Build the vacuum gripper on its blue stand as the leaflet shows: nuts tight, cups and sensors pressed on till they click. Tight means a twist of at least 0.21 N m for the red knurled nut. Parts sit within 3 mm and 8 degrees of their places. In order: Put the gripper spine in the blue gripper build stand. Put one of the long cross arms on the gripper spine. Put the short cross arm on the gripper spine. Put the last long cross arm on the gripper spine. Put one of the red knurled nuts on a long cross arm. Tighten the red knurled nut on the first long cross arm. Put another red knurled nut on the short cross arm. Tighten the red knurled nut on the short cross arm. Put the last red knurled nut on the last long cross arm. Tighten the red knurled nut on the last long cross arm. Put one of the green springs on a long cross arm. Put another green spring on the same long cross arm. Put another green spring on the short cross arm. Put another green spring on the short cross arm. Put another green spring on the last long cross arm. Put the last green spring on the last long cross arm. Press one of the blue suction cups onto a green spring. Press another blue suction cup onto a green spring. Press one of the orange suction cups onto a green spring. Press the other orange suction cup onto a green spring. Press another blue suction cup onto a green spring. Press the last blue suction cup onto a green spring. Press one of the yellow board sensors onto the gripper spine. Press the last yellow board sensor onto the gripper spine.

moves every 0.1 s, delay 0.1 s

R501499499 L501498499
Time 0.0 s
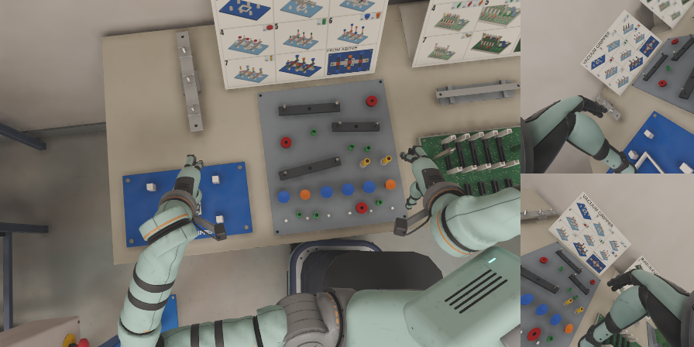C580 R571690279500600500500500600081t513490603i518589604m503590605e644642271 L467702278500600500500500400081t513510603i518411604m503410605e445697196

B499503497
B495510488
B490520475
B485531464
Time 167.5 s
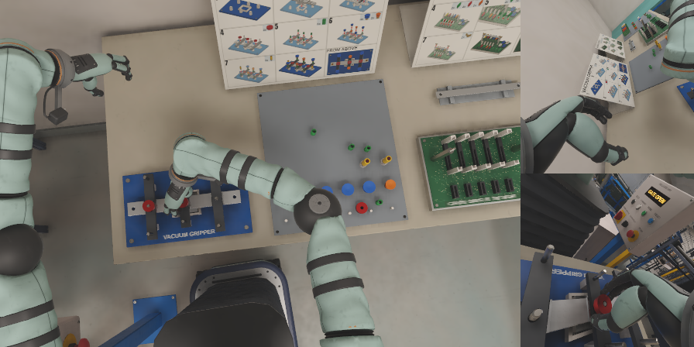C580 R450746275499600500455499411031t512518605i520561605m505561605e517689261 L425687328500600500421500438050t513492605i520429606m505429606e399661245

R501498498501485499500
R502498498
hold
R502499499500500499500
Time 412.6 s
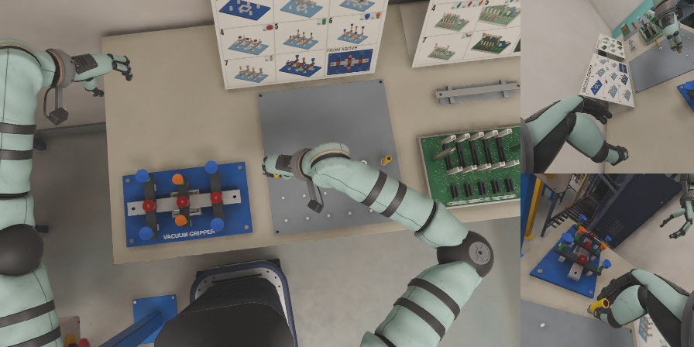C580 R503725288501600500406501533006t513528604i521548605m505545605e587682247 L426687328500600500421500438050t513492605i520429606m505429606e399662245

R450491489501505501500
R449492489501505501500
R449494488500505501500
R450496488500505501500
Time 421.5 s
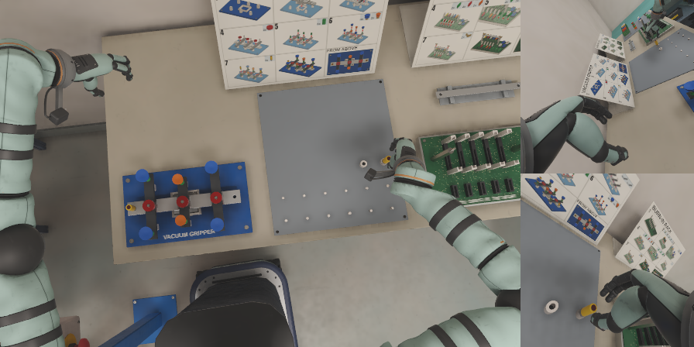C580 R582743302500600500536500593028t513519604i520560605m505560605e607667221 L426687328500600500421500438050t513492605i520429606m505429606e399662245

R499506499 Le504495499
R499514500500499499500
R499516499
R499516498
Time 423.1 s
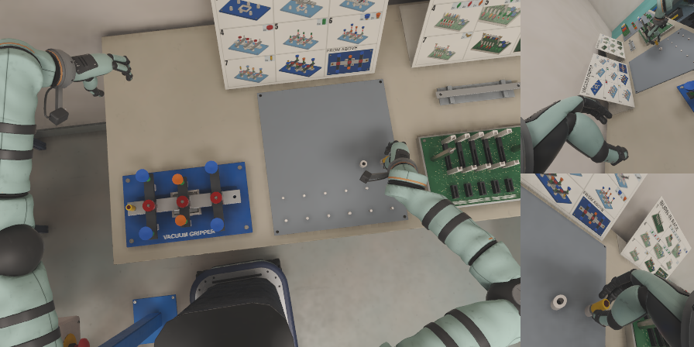C580 R582751303500600500536500593015t513525604i520554605m505552605e606671223 L426687328500600500421500438050t513492605i520429606m505429606e399661245

Rt500503500i500495500m500496500
Rt500504500i500495500m500495500
Rt499499500i499495500m500501500
Rt500501500i499499500m500499500
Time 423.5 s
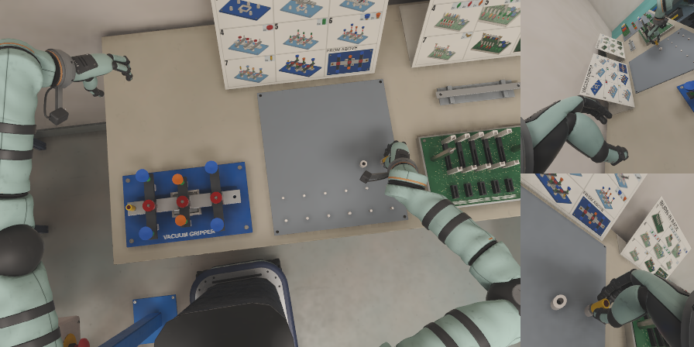C580 R582751303500600500536500593010t513526605i521549606m505548606e606671223 L426687328500600500421500438050t513492605i520429606m505429606e399661245

Rt500509498i499497499m500496498
Rt501515495i499495498m500493497
hold
Rt501514496i499493498m499493497
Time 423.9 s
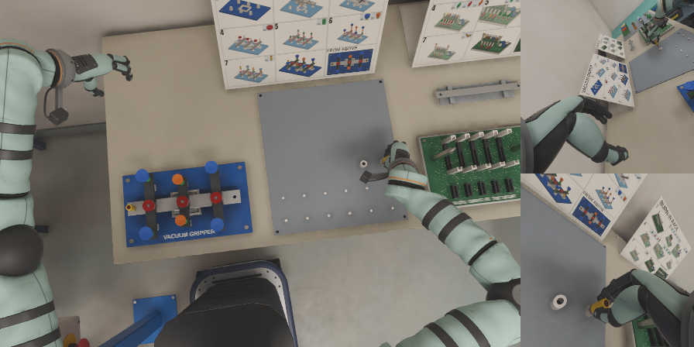C580 R582751302500600500536500593008t513528604i520549606m506548605e606671223 L426687328500600500421500438050t513492605i520429606m505429606e399661245

Rt501513496m499492497
Ri498493497
hold
R499494499
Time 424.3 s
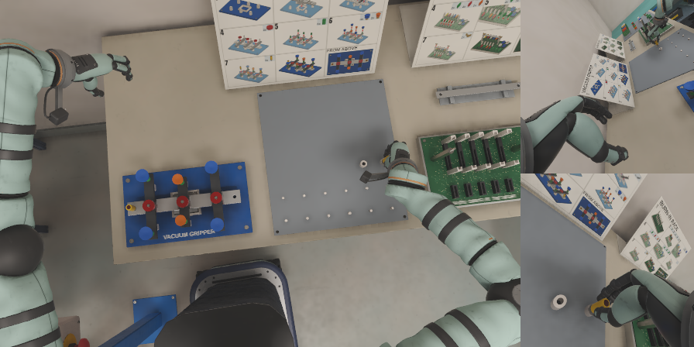C580 R582751303500600500536500593007t513528604i520548605m505547606e606671223 L426687328500600500421500438050t513492605i520429606m505429606e399661245

R498485499
R489478496
R475475493500499500500
R463479490500497500500t501514495
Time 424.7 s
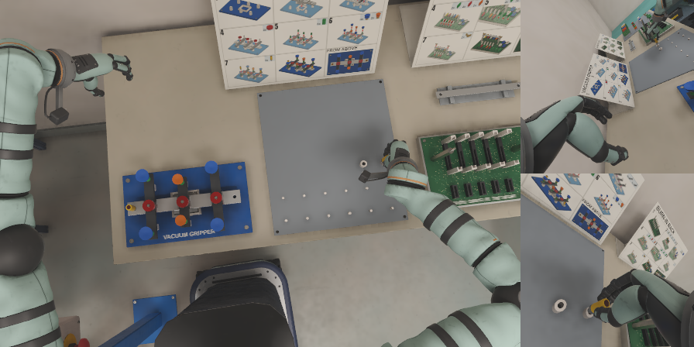C580 R576743301500600500535500594007t513528604i520548605m505547606e606668223 L426687328500600500421500438050t513492605i520429606m505429606e399661245

R456487488500496500500t502516494i499492497m499492496
R453492488499496500500t502518493i498491497m499491495
R452493488499497500500t502519493
R452493487500497501500t502518493
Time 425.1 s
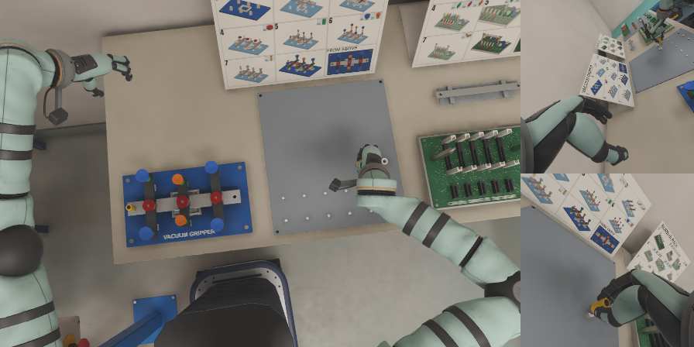C580 R559740297501600500530500595006t513529604i520549605m505547605e605669226 L426687328500600500421500438050t513492605i520429606m505429606e399661245

R452493487500496501500i498490496e485511522
R452493487500496500500
R452493487500496500500
R452493487500496500500
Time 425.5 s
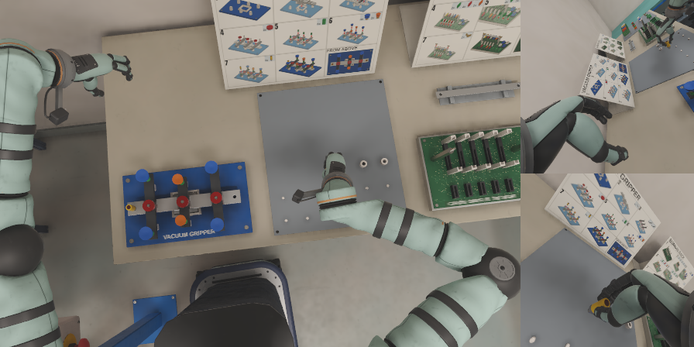C580 R535737291500600500524500597006t513529604i520549605m505547605e596676238 L426687328500600500421500438050t513492605i520429606m505429606e399661245

R452493487500497500500
R452493487499497500500t501516494i499491497m500492496
R452493487499496500500t501518493i498490496m500491495
R452493487500496500500i498490496
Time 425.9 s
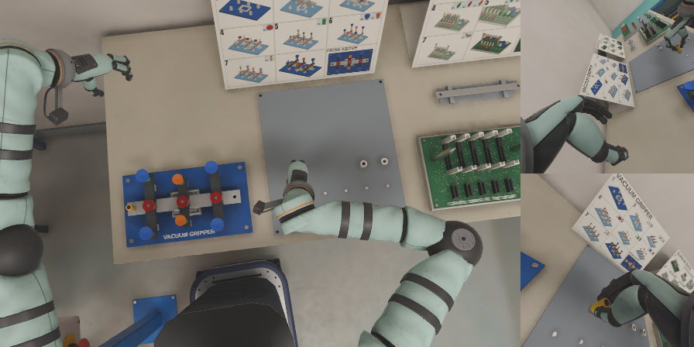C580 R516735286500600499520501598006t513529604i520548605m505547605e586681247 L426687328500600500421500438050t513492605i520429606m505429606e399661245

R452493487500496500500
R453493487500496500500
R453493487500496501500
R458499488500497501500
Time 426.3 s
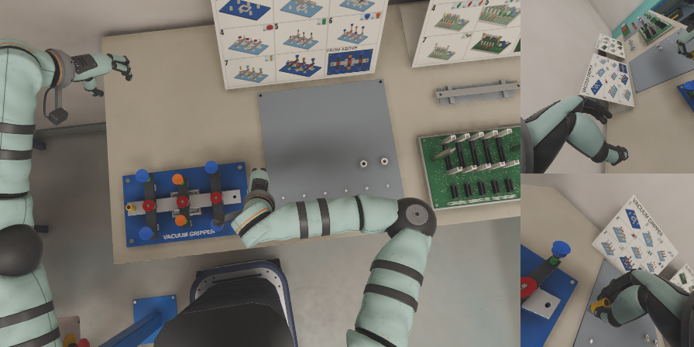C580 R492732281500600499513501599006t513529604i520548605m505547605e564684260 L425687328500600500421500438050t513492605i520429606m505429606e399661245

R467510490500498500500
R479518493500498500500
R491518496
R499513498
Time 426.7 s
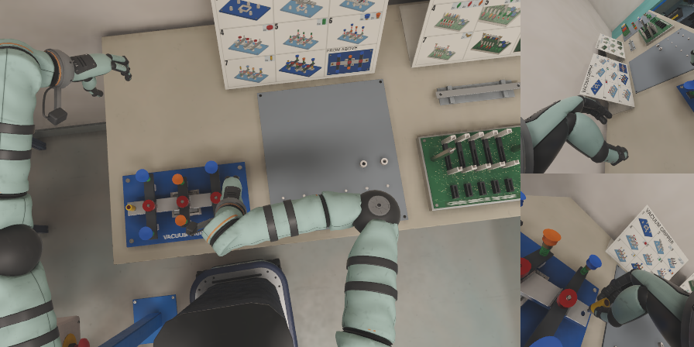C580 R482738278501600499510501599006t513529604i520548605m505547605e554688262 L425687328500600500421500438050t513492605i520429606m505429606e399661245

R501505499
hold
hold
hold
hold
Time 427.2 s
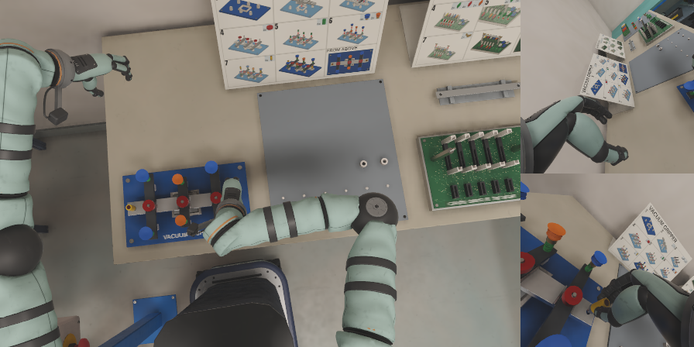C580 R482741278500600499510500599006t513529604i520548605m505547605e554691261 L425687328500600500421500438050t513492605i520429606m505429606e399661245

R501499499
R502499499
hold
hold
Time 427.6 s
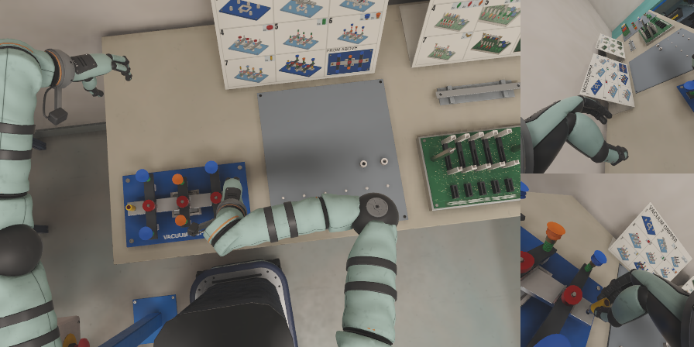C580 R482741278500600499510501599006t513529604i520548605m505547605e554691261 L425687328500600500421500438050t513492605i520429606m505429606e399661245

hold
R501499499501501500500
R502501499
R502504499
R501505499
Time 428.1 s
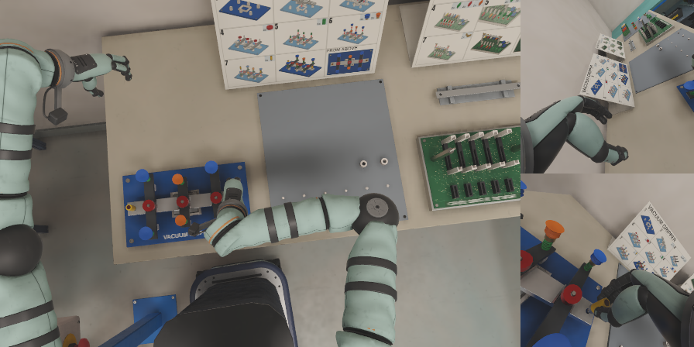C580 R483742278500600500511500599006t513529604i520548605m505547605e554692261 L425687328500600500421500438050t513492605i520429606m505429606e399661245

R500504498
R500503499
R500504499
R500505498
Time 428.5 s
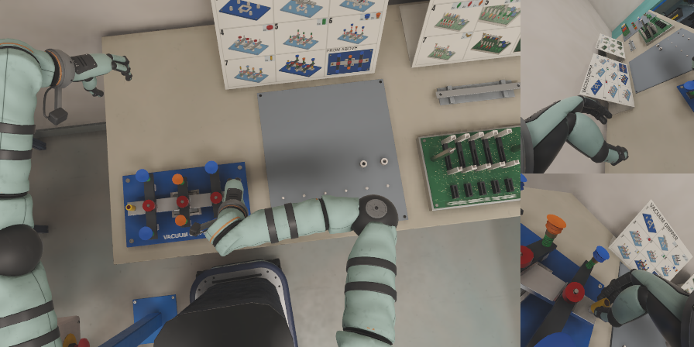C580 R483744278500600500511500599006t513529604i520548605m505547605e554693260 L425687328500600500421500438050t513492605i520429606m505429606e399661245

hold
R500500499
hold
hold
Rt500514495i498493497m500493497
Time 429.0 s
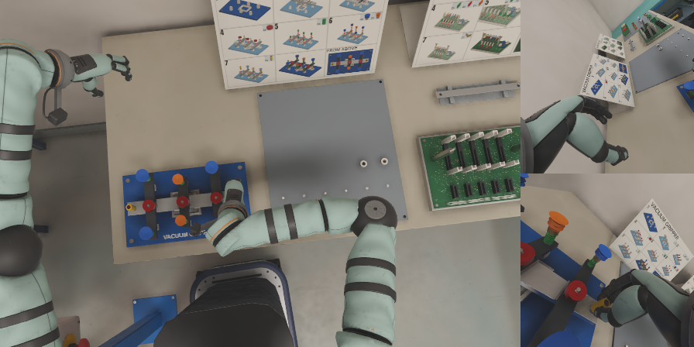C580 R483745278500600500511500599007t513528604i520548605m505547605e554694260 L425687328500600500421500438050t513492605i520429606m505429606e399661245

R500499499t500505499i499498499m500498499
R500498499t500499500i500501500m500501500
R501496499t500499500i500501500m500501500
R501488499t500499500i500502500m500502500
R501478499500499500500t500498500i500502500m500502500
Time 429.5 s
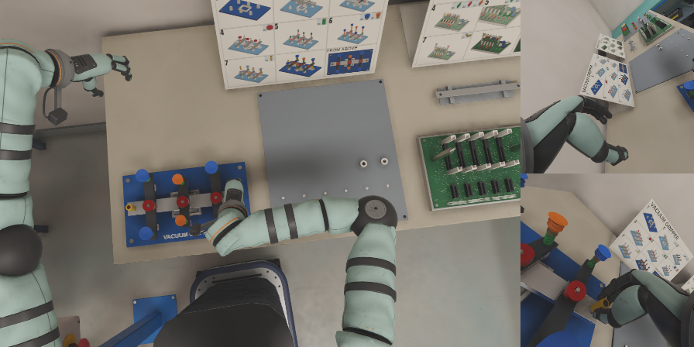C580 R483743278500600500511500599011t513526605i520550605m505549605e554693260 L425687328500600500421500438050t513492605i520429606m505429606e399661245

R505470500500494500500t500495500i500506500m500507500
R508467502500489500500t500490500i500511500m500512500
R511472503500485500500t500486500i500515500m500516500
R513478504500483500500t500483500i500517500m500518500
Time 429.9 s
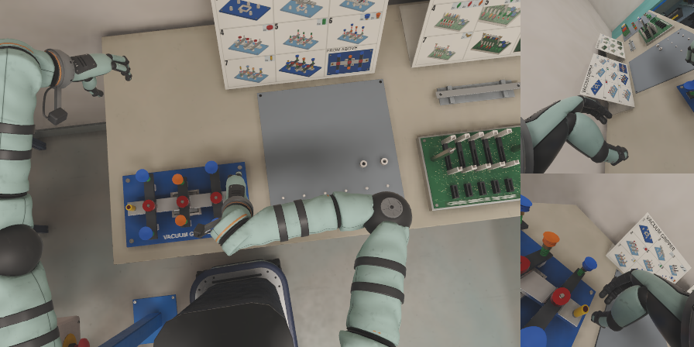C580 R486731279500600500496500600031t513517605i520561605m505561605e562685260 L425687328500600500421500438050t513492605i520429606m505429606e399661245

R514480504500482500500t500482500i500518500m500518500
R514480505500482500500t500482500i500518500m500518500
R513480505500482500500t500484499i500516499m500518500
R513480504500482500500t500490498
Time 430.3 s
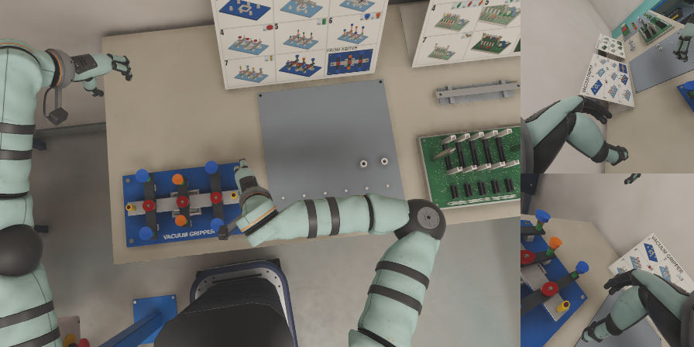C580 R492722282500600501468499595077t513495605i520585605m506584606e574680256 L426687328500600500421500438050t513492605i520429606m505429606e399661245

R513481504500482500500i500505499
R513481504500482500500
R514480504500482500500
R514480504500482500500
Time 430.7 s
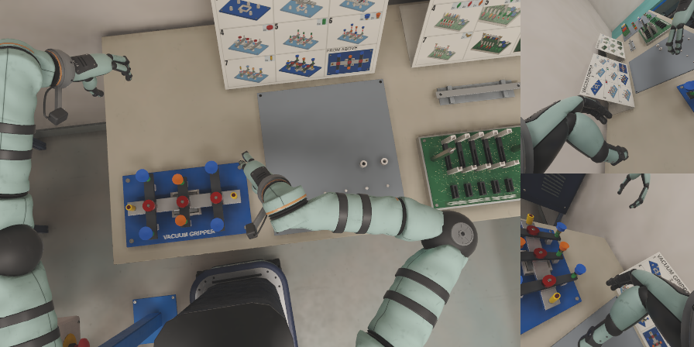C580 R498714284500600501443499582081t513490603i520588605m506590606e585675250 L426687328500600500421500438050t513492605i520429606m505429606e399661245

R513481504499482500500
R513481504499482500500
R512481504500482500500
R511482504500483500500
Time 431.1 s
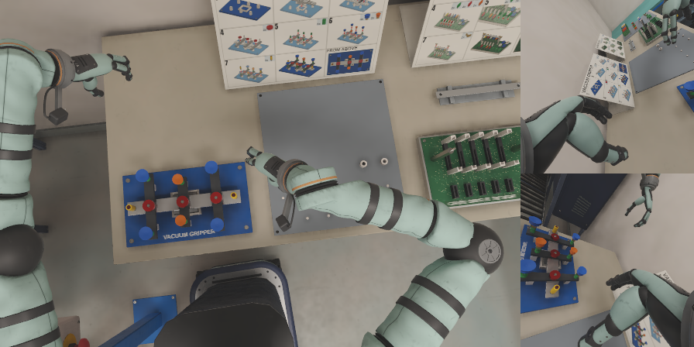C580 R503707286500600500425500566081t513490603i520588605m506590606e589671246 L426687328500600500421500438050t513492605i520429606m505429606e399661245

R508486503500488500500
R505490501500492500500
R503495500
hold
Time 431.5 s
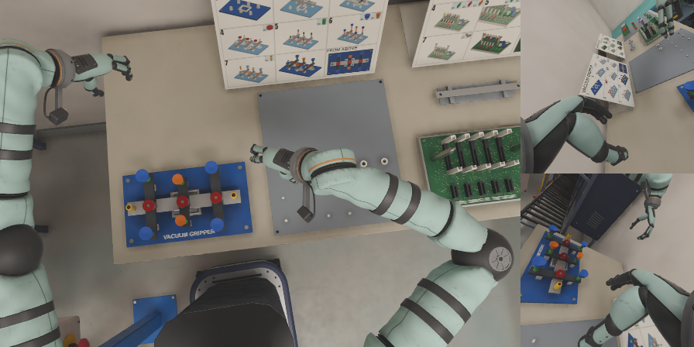C580 R507702288499600500415500552081t513490603i520588605m506590606e592669243 L426687328500600500421500438050t513492605i520429606m505429606e399661245

hold
R499498498
hold
hold
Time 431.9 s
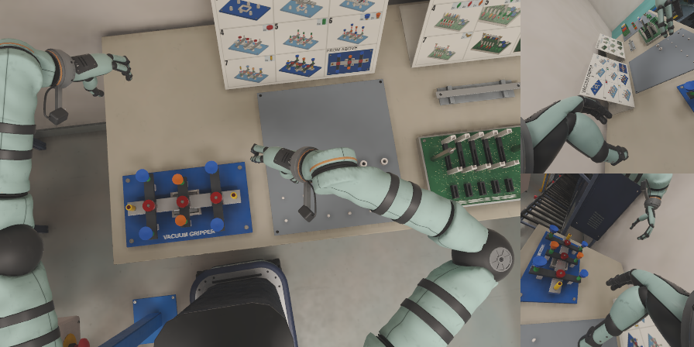C580 R507702288499600500415500552081t513490603i520588605m506590606e592669243 L426687328500600500421500438050t513492605i520429606m505429606e399661245

hold
hold
hold
hold
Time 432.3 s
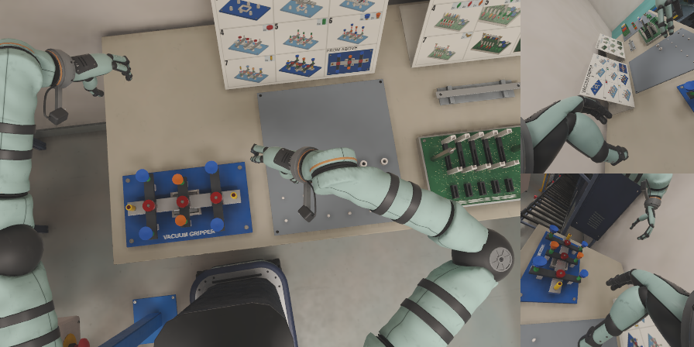C580 R507702288499600500415500552081t513490603i520588605m506590606e592669243 L426687328500600500421500438050t513492605i520429606m505429606e399661245

done
